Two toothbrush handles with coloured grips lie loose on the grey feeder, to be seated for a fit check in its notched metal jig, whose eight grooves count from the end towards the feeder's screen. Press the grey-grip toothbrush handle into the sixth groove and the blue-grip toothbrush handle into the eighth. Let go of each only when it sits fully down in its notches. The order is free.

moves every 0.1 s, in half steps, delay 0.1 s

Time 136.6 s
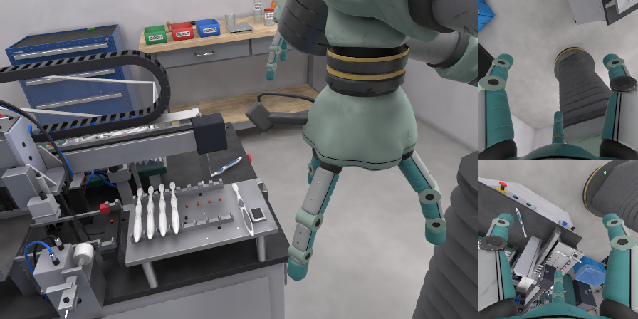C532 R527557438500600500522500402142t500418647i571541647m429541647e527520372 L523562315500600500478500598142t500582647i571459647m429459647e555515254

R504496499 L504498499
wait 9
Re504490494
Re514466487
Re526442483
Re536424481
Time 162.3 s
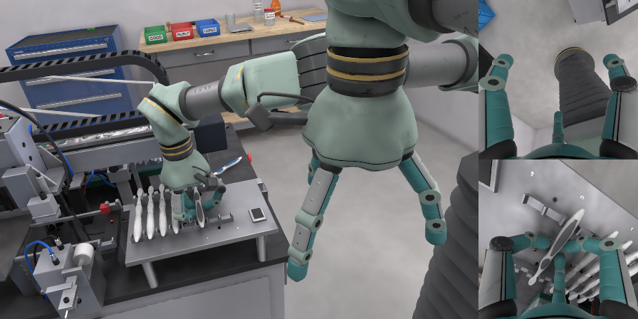C532 R467614383508600502403508478025t500476632i516511630m485511631e527536357 L523562315500600500478500598142t500582647i571459647m429459647e556515254

hold
Ri502500501m498500501
hold
R504494499
R504490499
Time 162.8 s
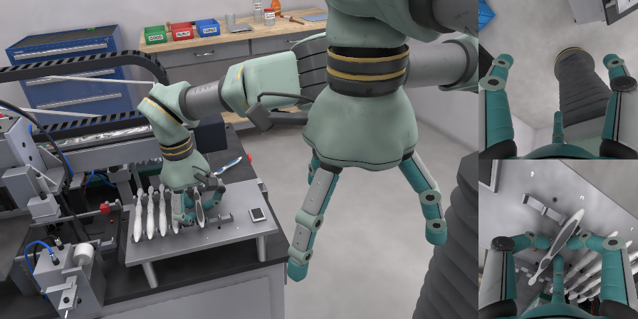C532 R467614383508600502403508478029t500478632i519511632m481512632e527536357 L523562315500600500478500598142t500582647i571459647m429459647e556515254

R504482499
R504470494
R516456490t500499500
R544448491498500505500
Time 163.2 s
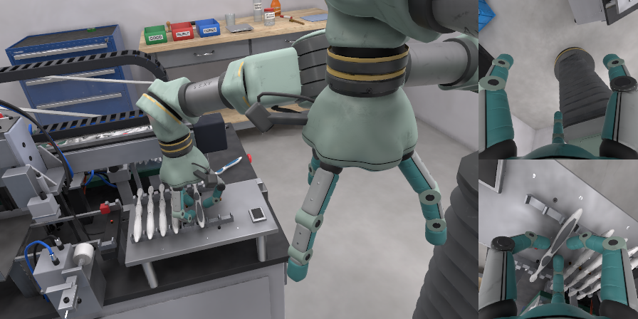C532 R468611383508600502403508478029t500477632i519511632m481512632e528534356 L523562315500600500478500598142t500582647i571459647m429459647e556515254

R575446495496496508500
R609454502496486512500e559416426
R631464512496470512500e566410433
R648474523497450510500e565390462
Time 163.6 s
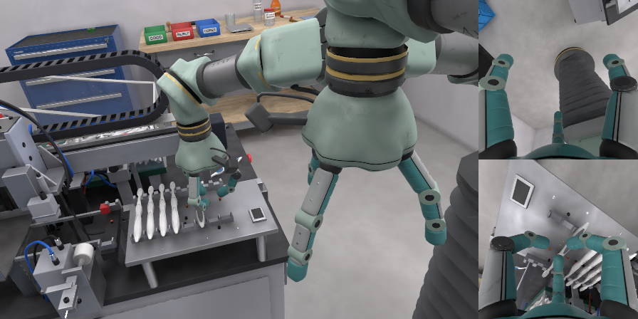C532 R481604382502600500404502473029t500477632i519512632m481512632e536521346 L523562315500600500478500598142t500582647i571459647m429459647e556515254

R656482535499434504500e559374500
R660488546501424502500e550374529
R653492561502420499500e535396547
R626498587501418497500
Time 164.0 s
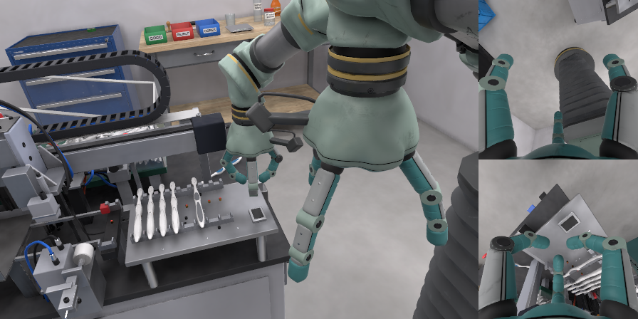C532 R504602389498600499420498440029t500477632i519511632m481512632e545502347 L523562315500600500478500598142t500582647i571459647m429459647e555515254

R591506615501416497500
R545514637501416497500e458476629
R508518652501416497500e443514623
R481522657502418499500e440534625
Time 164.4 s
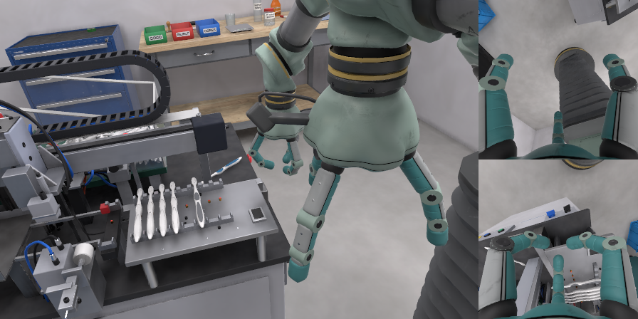C532 R514603407499600499453499412029t500477632i519511632m481512632e541495365 L523562315500600500478500598142t500582647i571459647m429459647e555515254

R465522656502418499500
R457522655500418500500
R452524654501418502500
R449530651501420502500
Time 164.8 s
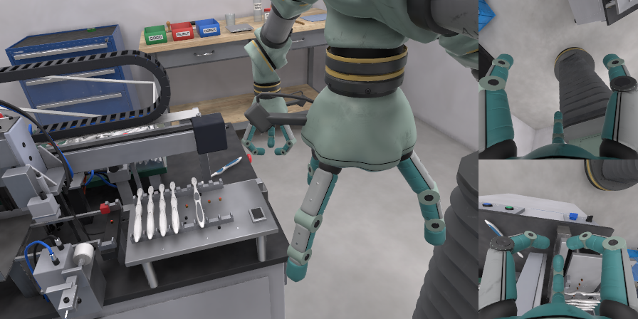C532 R508607431500600499496499400029t500477632i519511632m481512632e534500387 L523562315500600500478500598142t500582647i571459647m429459647e556515254

R441540646503420501500
R432558632503422501500e463608612
R421574614503422501500e457640583
R416588588501422502500e456664562
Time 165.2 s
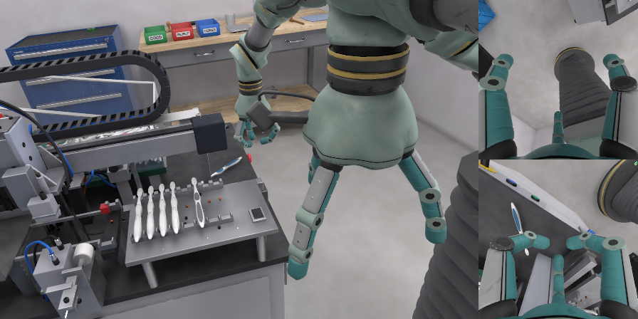C532 R498616453501600499537499407029t500477632i519511632m481512632e529514407 L523562316500600500478500598142t500582647i571459647m429459647e556515254

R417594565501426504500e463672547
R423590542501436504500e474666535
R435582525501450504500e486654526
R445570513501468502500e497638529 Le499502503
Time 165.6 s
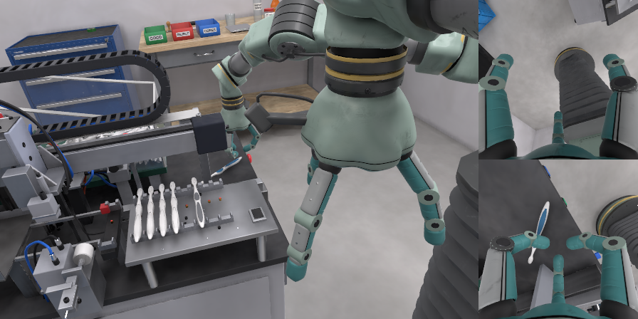C532 R485630463501600500567499426029t500477632i519511632m481512632e525538414 L523562315500600500478500598142t500582647i571459647m429459647e556515254

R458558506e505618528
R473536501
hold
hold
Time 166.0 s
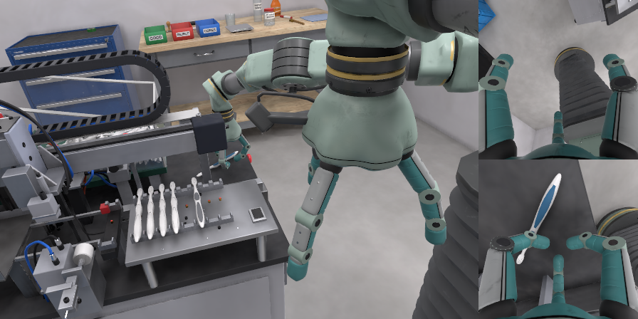C532 R479637464501600500573499431029t500477632i519511632m481512632e525552417 L523562315500600500478500598142t500582647i571459647m429459647e556515254

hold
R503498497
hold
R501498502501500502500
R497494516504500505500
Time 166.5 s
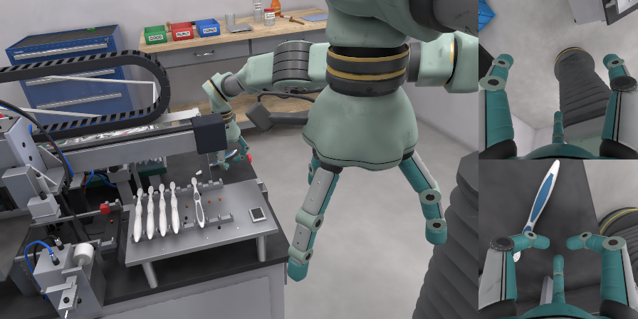C532 R479638464500600500572500431029t500477632i519511632m481512632e525552417 L523562315500600500478500598142t500582647i571459647m429459647e556515254

R492494532508502510500
R487494547511502513500
R484496552511502513500
R485498550508502510500
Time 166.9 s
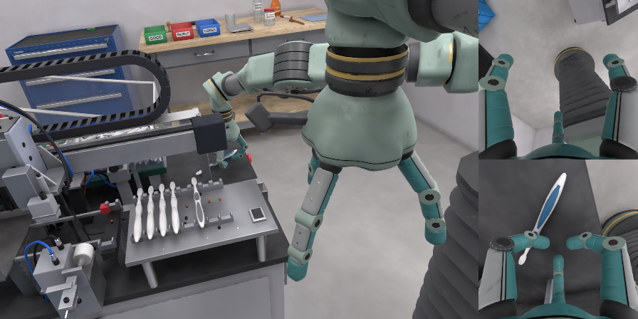C532 R477638469496600504572506431029t500477632i519511632m481512632e527554420 L523562315500600500478500598142t500582647i571459647m429459647e556515254

R487500541506502506500
R494500525
hold
hold
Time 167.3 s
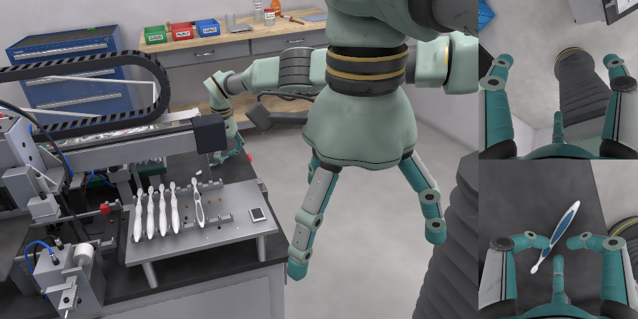C532 R475638476493600507571510430029t500477632i519511632m481512632e529558426 L523562316500600500478500598142t500582647i571459647m429459647e556515254

hold
R506494498
hold
R506496500
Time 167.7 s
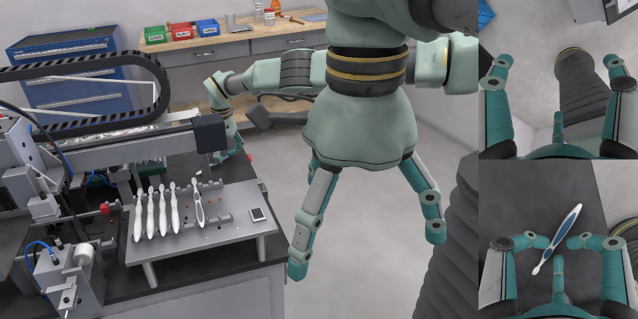C532 R474638476493599507571510430029t500477632i519511632m481512632e530558426 L523562315500600500478500598142t500582647i571459647m429459647e556515254

R506500500
R508502499
R508506497
R506508498
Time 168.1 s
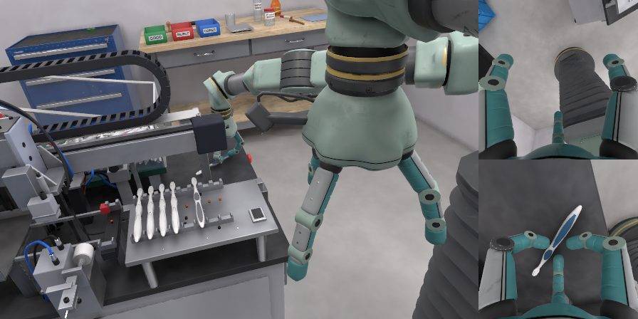C532 R475639476493599507571510430029t500477632i519511632m481512632e530559427 L523562315500600500478500598142t500582647i571459647m429459647e556515254

R505510496
R505510496
R505510496
R505510496
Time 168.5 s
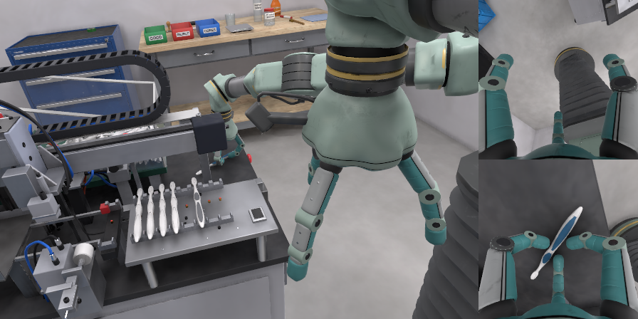C532 R475641476493599507571510430029t500477632i519511632m481512632e531561428 L523562315500600500478500598142t500582647i571459647m429459647e556515254

R506510498
R508508497
R508508497i501500500
R507494495i501500501m499500501
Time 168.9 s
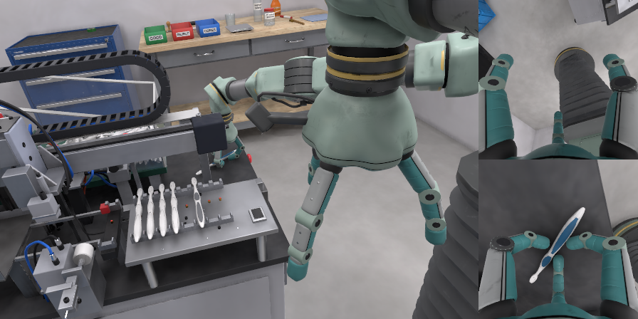C532 R474643476492599507571510430029t500477632i519511632m481511632e532564430 L523562315500600500478500598142t500582647i571459647m429459647e556515254

hold
Ri502501502
hold
Rm498501501
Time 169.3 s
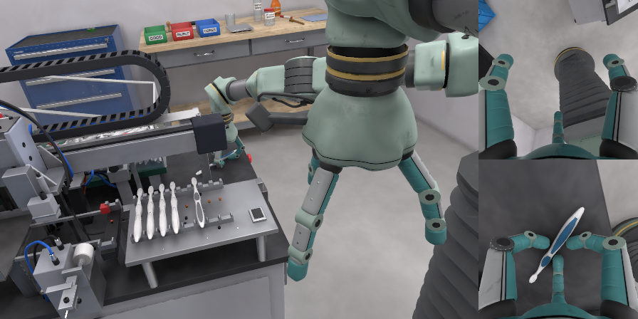C532 R474642476493599507571510430029t500477632i519511632m481511632e532563429 L523562316500600500478500598142t500582647i571459647m429459647e556515254

Rm498501501
R508496497
Rm499501501
R508498497t500504500i497498501m503499501
Rt500505500i496498500m504498500
Ri496498500m504498500
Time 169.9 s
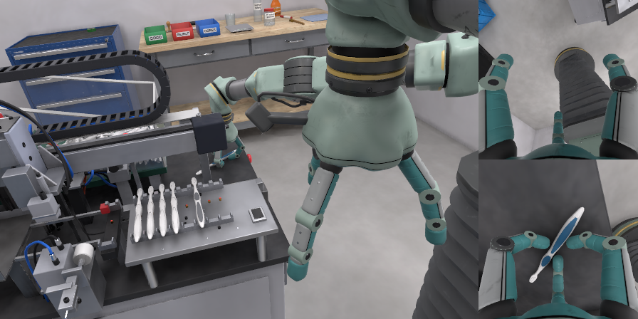C532 R475642476493599507571510430027t500479632i519510633m481511633e531563429 L523562315500600500478500598142t500582647i571459647m429459647e556515254

Rt500504500i495498500m505497500
Ri496498500
Rt500498500i496497500m504498500
Ri496497500m504497500
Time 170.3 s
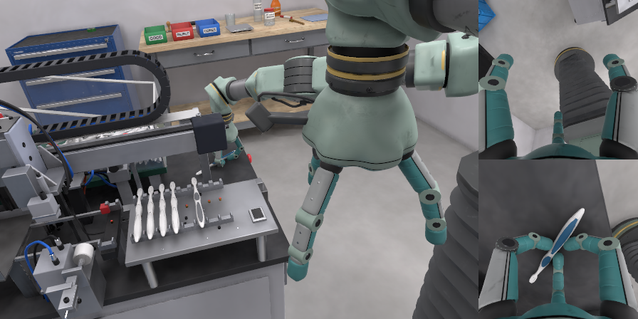C532 R475642476492599507571510430018t500482633i514509633m485509633e531563429 L523562315500600500478500598142t500582647i571459647m429459647e556515254

Ri496497500m504497500
Ri501500500m504497500
Rm504497500
Rm504497500
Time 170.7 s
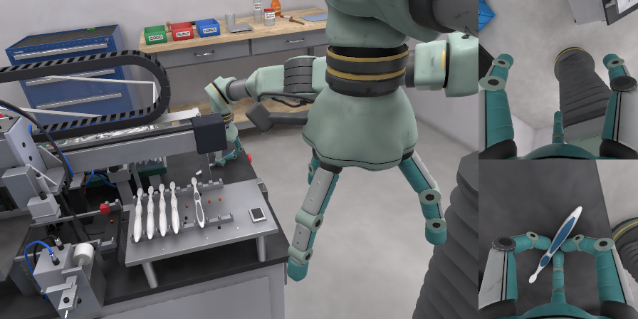C532 R475643476492599507571510430015t500479633i511507632m490506633e531563429 L523562315500600500478500598142t500582647i571459647m429459647e556515254

Rm504497500
Rm504497500
Rt500502499i499500499m501499499
Rt500505498i496498498m503498497
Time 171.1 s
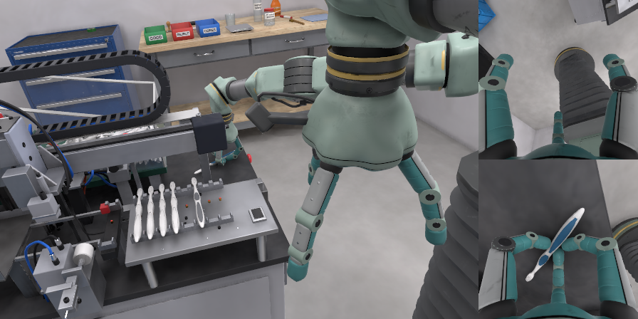C532 R475642476492599507571510430014t500479633i513507632m493504633e531563429 L523562315500600500478500598142t500582647i571459647m429459647e556515254

Rt500507497i493496496m505496495
Rt500508496i493496495m507495494
Rt500507497i495496497
Rt500507497m506493495
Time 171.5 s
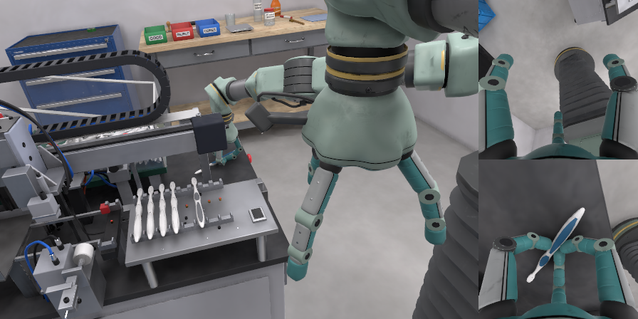C532 R475643477493599507571510430009t500481632i508506630m495506631e531563429 L523562315500600500478500598142t500582647i571459647m429459647e556515254

Rm505493495
hold
hold
Re505498509
hold
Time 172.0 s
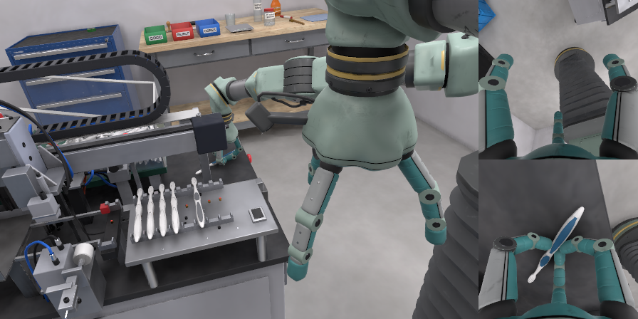C532 R475643476493599507571510430009t500481632i508506631m495505632e531563429 L523562315500600500478500598142t500582647i571459647m429459647e556515254

Rm504492495e506496513
hold
Re507498514
R505492496
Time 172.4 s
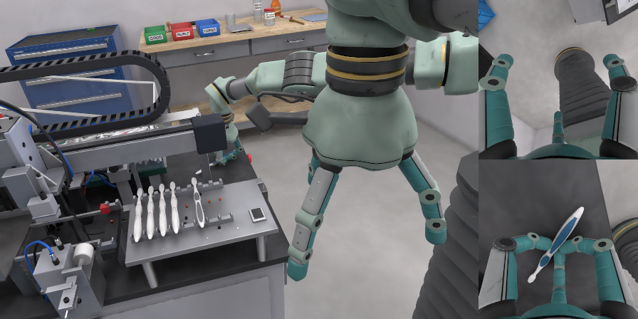C532 R475643476493599507571510430009t500481632i508506631m495505632e532561430 L523562315500600500478500598142t500582647i571459647m429459647e556515254

R505486496
R507470495
R512450492
R527426480499500498500
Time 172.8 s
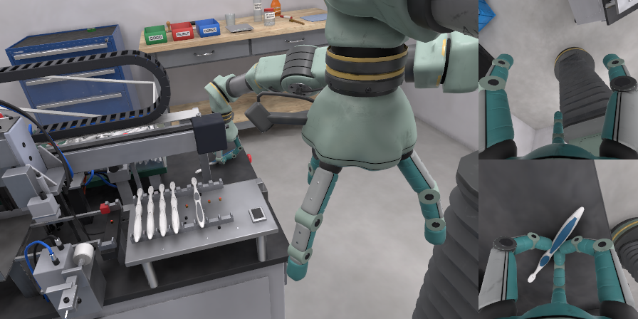C532 R475640476492599507571510430009t500481632i508506631m495505632e531556430 L523562316500600500478500598142t500582647i571459647m429459647e556515254

R548408466496500495500
R570396450494508494500i498496497m503491495
R586388438494520494500
R596390424494534494500e508340425
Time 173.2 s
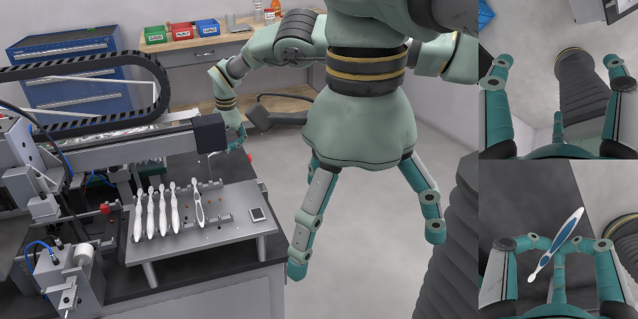C532 R483626470494600505569507428009t500481632i508506631m495505632e528533422 L523562315500600500478500598142t500582647i571459647m429459647e556515254

R598394411495546493500
R593408391495552493500
R587424374496556495500
R577442361496558495500
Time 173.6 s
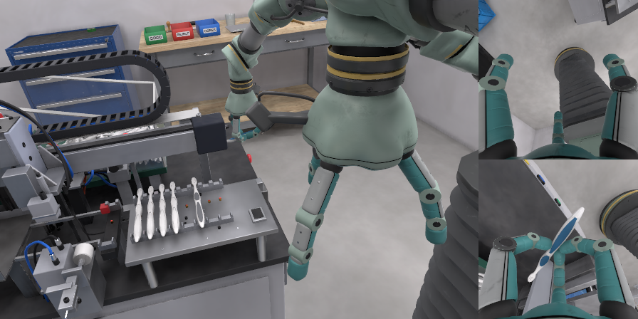C532 R496612455498600503549504413009t500481632i508506631m495505632e531510406 L523562315500600500478500598142t500582647i571459647m429459647e556515254

R569458351498558494500
R560472344498558494500e515466349
R554480339498558494500e518482344
R551484336500556494500e525492341
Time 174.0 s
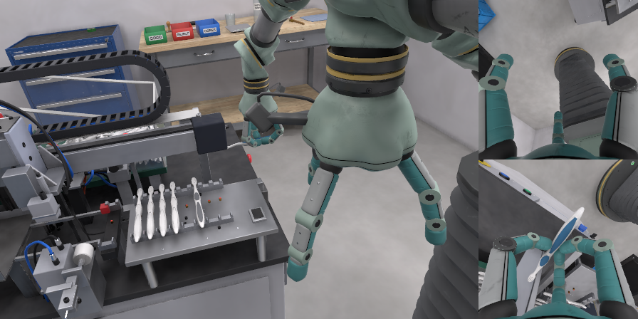C532 R506606432501600502520502402009t500481632i508506631m495505632e533502384 L523562315500600500478500598142t500582647i571459647m429459647e556515254

R546486336500556494500
R534488336502556493500
R515488336504556492500
R487492352504560492500i499496498
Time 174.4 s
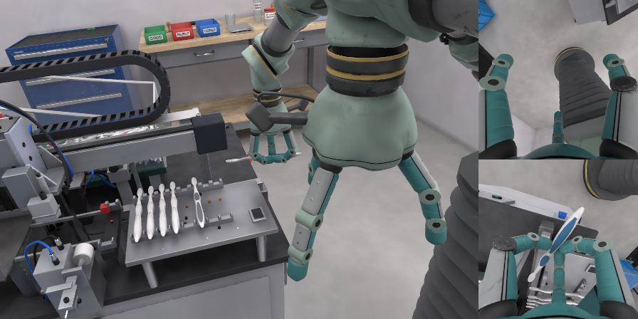C532 R511605406504600502491503400009t500481632i508506631m495505632e539503358 L523562315500600500478500598142t500582647i571459647m429459647e556515254

R460494378504566494500e521556397
R443498414503572497500e504548446
R435500442504580501500e491546475
R434502464505584502500e483550487
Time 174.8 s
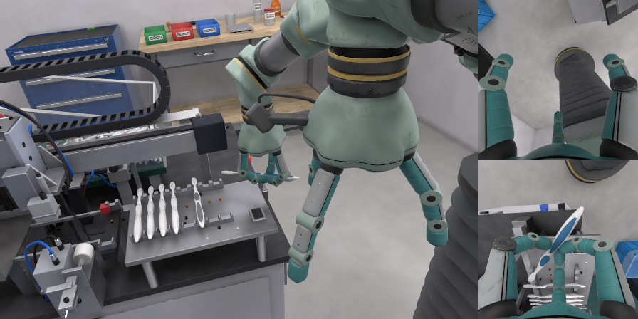C532 R503604390508600503456506411009t500481632i508506631m495505632e541510344 L523562315500600500478500598142t500582647i571459647m429459647e556515254

R436504474506588504500
R433504479506588504500
R434508481504588505500
R438510486504582505500
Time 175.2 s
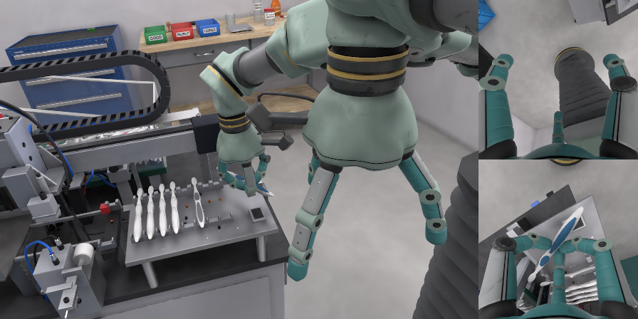C532 R493605387507600502420507440009t500481632i508506631m495505632e538519343 L523562315500600500478500598142t500582647i571459647m429459647e556515254

R444512490504576505500
R448514497503562503500e473552520
R453516499503544503500e473542526
R465512502501526502500e479532524
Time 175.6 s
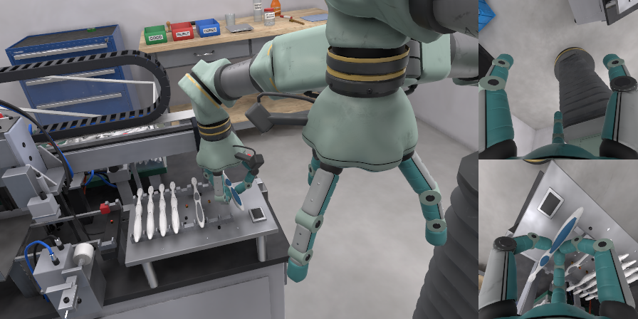C532 R484608386507600502404507473009t500481632i508506631m495505632e534527345 L523562315500600500478500598142t500582647i571459647m429459647e556515254

R479508501501514502500e485520518
Rt500508495i500495498e491514510
hold
Rt500507496i495496496m506494494
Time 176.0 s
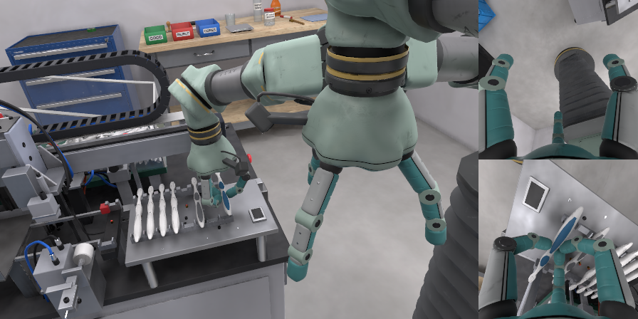C532 R481609386506600502403507478009t500481632i509506631m495505632e533529346 L523562315500600500478500598142t500582647i571459647m429459647e556515254

hold
hold
R500498500
R496502501501498497500
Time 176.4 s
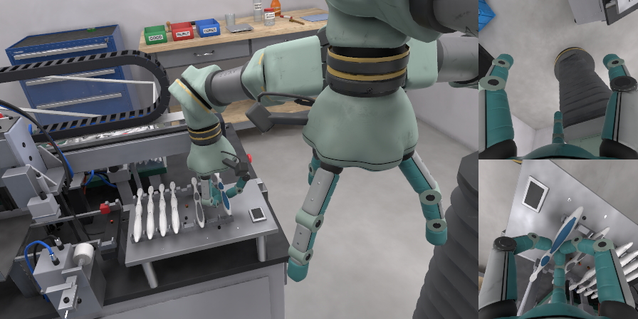C532 R481609386506600502403506478008t500481632i508506631m495506632e533529346 L523562315500600500478500598142t500582647i571459647m429459647e556515254

R492504503
R492506503
R496508501
R500512500
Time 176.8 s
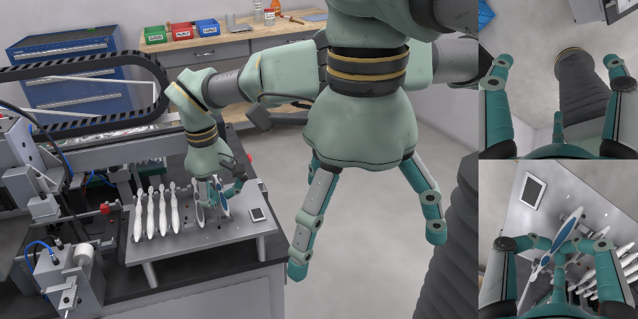C532 R479610386508600502403508478008t500481632i508506631m495506631e532531348 L523562315500600500478500598142t500582647i571459647m429459647e556515254

R502512499
R502512499
R502512499
R502512499
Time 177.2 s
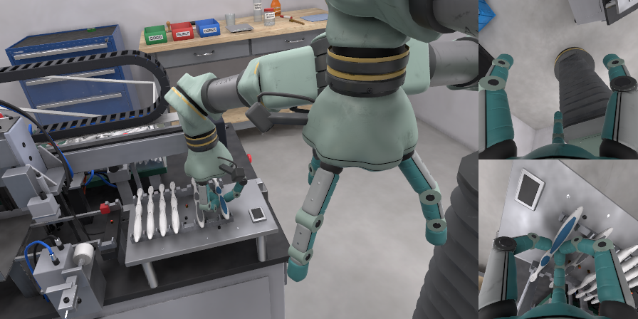C532 R479613386508600503403508478008t500481632i508506631m495506631e532532348 L523562315500600500478500598142t500582647i571459647m429459647e556515254

R503510501
R503508501
R504508501
R504508501
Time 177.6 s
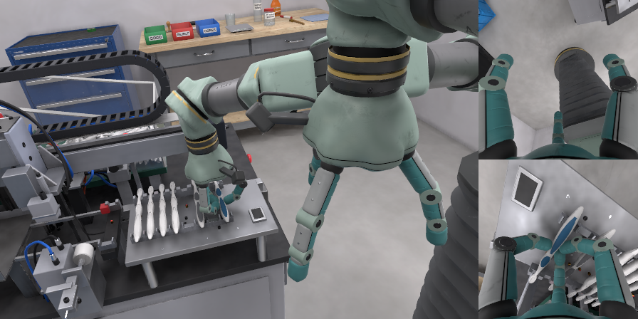C532 R479614386507600503403508478008t500481631i508506630m495506631e531533348 L523562315500600500478500598142t500582647i571459647m429459647e556515254

R503498501
hold
hold
hold
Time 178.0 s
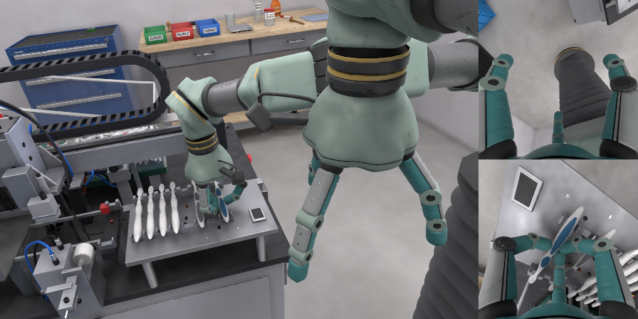C532 R479614386507600503403508478008t500481631i508506630m496506631e531533348 L523562315500600500478500598142t500582647i571459647m429459647e556515254

hold
hold
R504498501500502500500
R506498500t500505499i497497498m504495497
Rt500502499i499499499m501498499
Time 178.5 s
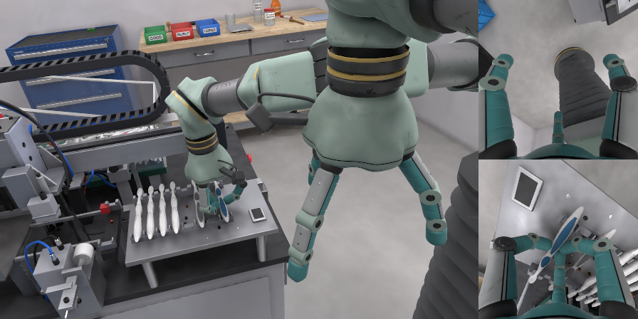C532 R479614386507600503403508478008t500481631i508506630m496506631e531533348 L523562315500600500478500598142t500582647i571459647m429459647e556515254

Rt500499500i501500500m499500500
Rt500498500i502501500m498501500
Rt500497500i503501500m497501500
Rt500496500i504502500m496502500
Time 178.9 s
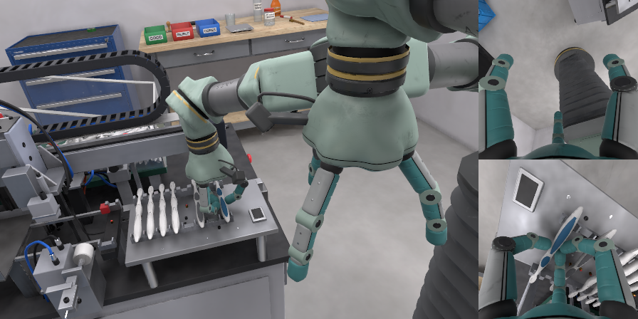C532 R479614386508600502403508479012t500479632i509507631m494507631e532533347 L523562315500600500478500598142t500582647i571459647m429459647e556515254

Rt500494500i508504501m487506500
Rt500497501i508503502m488504501
Rt500501500
Rt500504501i503501501
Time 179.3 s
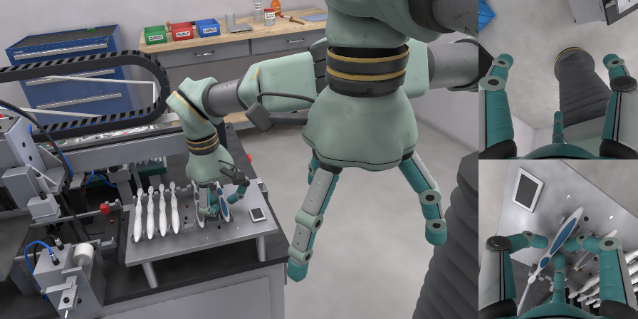C532 R479614386508600502403508479028t500474632i517510632m483511632e532533347 L523562315500600500478500598142t500582647i571459647m429459647e556515254

Rt500503500
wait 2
Ri501500500
R504496501
R504492501
R504484499
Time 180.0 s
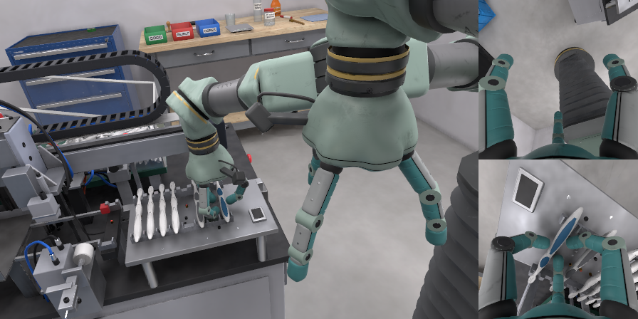C532 R479614386508600502403508479029t500477632i519511633m481511632e532533347 L523562315500600500478500598142t500582647i571459647m429459647e556515254

R506462492
R508438480
R515414459499500503500
R523406443498500505500e537444462
